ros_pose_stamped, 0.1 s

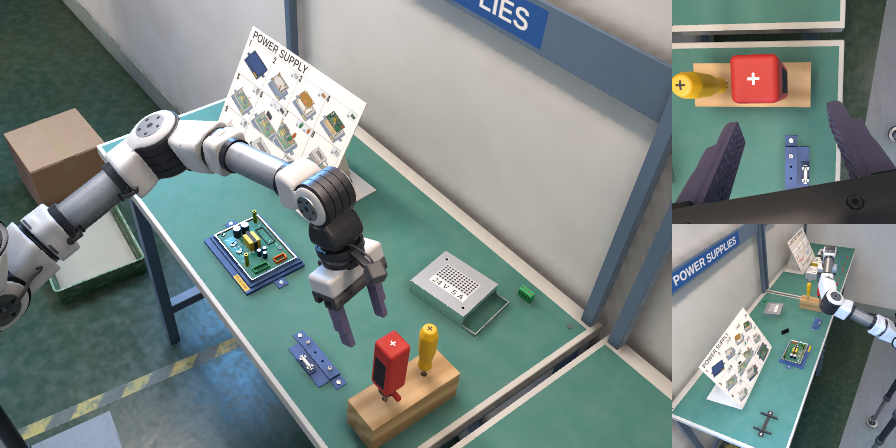R 727 -336 257, 11 -33 -94, -95 -32 0, 64. Base. Camera 374 -879 1094, 35 62 -70, 87 -49 0
pose: {position: {x: 0.7268, y: -0.3363, z: 0.2566}, orientation: {x: 0.799, y: -0.575, z: 0.142, w: 0.103}}
gripper: {position: 0.0644}
base: {forward: 0.0000, left: 0.0000, turn_left: 0.000}

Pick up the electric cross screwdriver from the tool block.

pose: {position: {x: 0.7379, y: -0.3566, z: 0.2721}, orientation: {x: 0.784, y: -0.612, z: 0.084, w: 0.065}}
